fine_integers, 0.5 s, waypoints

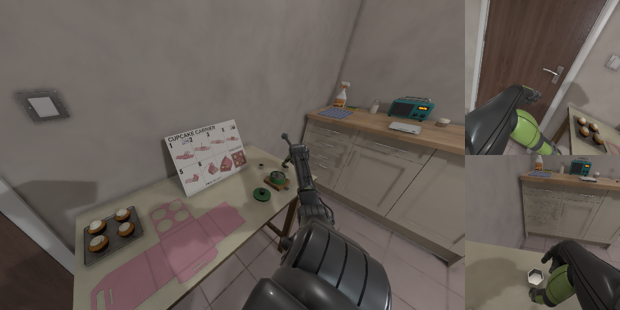R 294 -846 68, 49 -18 -86, -35 -94 0, 34, tips 15 13 125, 15 81 126, 6 43 74, -10 40 66, -21 39 59. L 387 314 246, 46 -75 -46, -88 -44 -16, 96, tips 15 12 123, 21 -106 124, 4 -106 125, -13 -107 122, -28 -104 102. Base. Head -51 31. Camera 76 -71 561, 54 -67 -51, -78 -63 0
29418,-84591,6818,28945,-5240,8072,3405,1504,1282,12452,1489,8067,12558,636,4308,7373,-975,3999,6582,-2118,3883,5945,38709,31414,24629,19631,-13413,13122,9600,1506,1197,12310,2111,-10565,12424,398,-10619,12530,-1256,-10690,12154,-2816,-10437,10222,0,0,0,-8926,5380

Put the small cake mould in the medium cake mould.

30199,-85606,2682,28937,-5112,8081,2287,1526,1985,12452,1496,7199,12507,638,4308,7385,-979,3990,6578,-2096,3878,5941,38727,31415,24624,19626,-13407,13120,9600,1504,1195,12310,2112,-10563,12425,398,-10616,12531,-1257,-10692,12153,-2816,-10435,10223,2,-34,4,-8912,5386
